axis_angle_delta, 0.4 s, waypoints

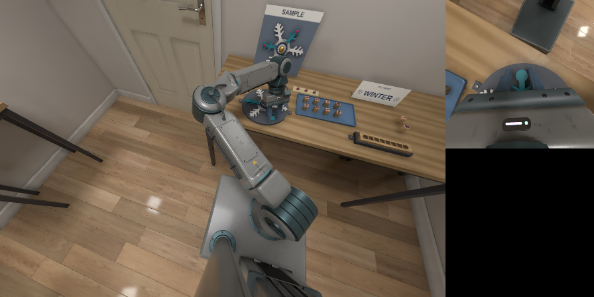R 496 38 828, -37 -21 -91, -49 87 -1, 36. Base. Head 14 63. Camera -15 166 1407, 44 11 -89, 25 -97 0

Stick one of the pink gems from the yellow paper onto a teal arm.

position: 0.1 0.0 1.6; rotation: -0.07 -0.03 1.00 0.2
base: 0.0 0.0 0.1
